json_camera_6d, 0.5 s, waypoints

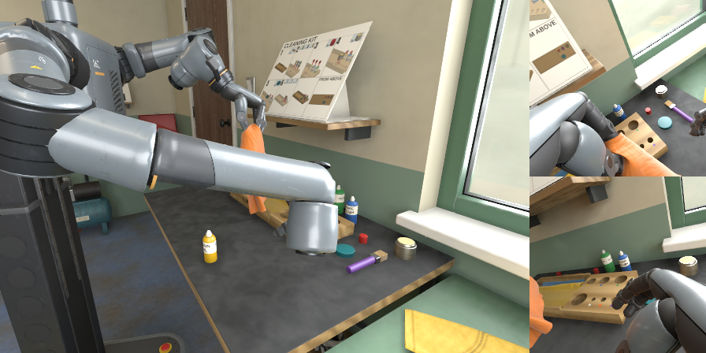R 63 114 632, -45 36 82, 83 -16 53, 62, tips 17 7 124, 27 86 125, 6 86 124, -16 86 121. L -29 -105 715, 10 99 10, -92 13 -37, 0, tips 12 -39 123, 24 -47 124, 6 -51 125, -13 -48 121. Camera 417, -1 -96 -29
{"right": {"position": [0.063, 0.114, 0.632], "rotation": [-0.322, -0.920, 0.225, 0.832, -0.162, 0.530], "gripper": 0.062, "thumb": [0.017, 0.007, 0.124], "index": [0.027, 0.086, 0.125], "middle": [0.006, 0.086, 0.124], "ring": [-0.016, 0.086, 0.121]}, "left": {"position": [-0.029, -0.105, 0.715], "rotation": [0.379, 0.056, -0.924, -0.920, 0.130, -0.369], "gripper": 0.000, "thumb": [0.012, -0.039, 0.123], "index": [0.024, -0.047, 0.124], "middle": [0.006, -0.051, 0.125], "ring": [-0.013, -0.048, 0.121]}}

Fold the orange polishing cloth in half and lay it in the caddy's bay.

{"right": {"position": [0.063, 0.113, 0.631], "rotation": [-0.323, -0.919, 0.227, 0.832, -0.161, 0.531], "gripper": 0.062, "thumb": [0.017, 0.007, 0.124], "index": [0.027, 0.086, 0.125], "middle": [0.006, 0.087, 0.124], "ring": [-0.016, 0.086, 0.121]}, "left": {"position": [-0.027, -0.105, 0.715], "rotation": [0.093, 0.075, -0.993, -0.995, 0.038, -0.090], "gripper": 0.001, "thumb": [0.022, -0.080, 0.100], "index": [0.022, -0.025, 0.111], "middle": [0.006, -0.038, 0.118], "ring": [-0.013, -0.048, 0.121]}}
